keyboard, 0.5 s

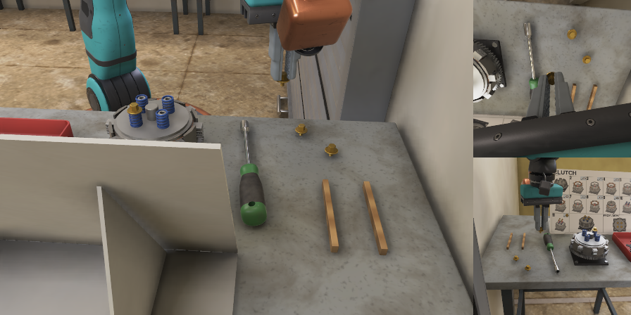R 64 253 527, 0 100 0, 97 0 22, 9. Camera 391, 0 61 79, 100 0 0

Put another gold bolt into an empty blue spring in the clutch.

> a47 r1 s3 q53 x8
